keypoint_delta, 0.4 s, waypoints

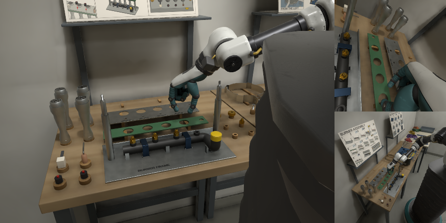R 42 316 666, 0 100 0, -94 0 35, 15, tips 15 25 124, 15 68 125, 7 43 74, -10 41 66, -21 39 59. Base. Camera 393, -1 44 90, 100 2 0

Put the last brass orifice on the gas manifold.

R531512527508499518495500484t500499500i500500500m500500500l500500500 B500500500
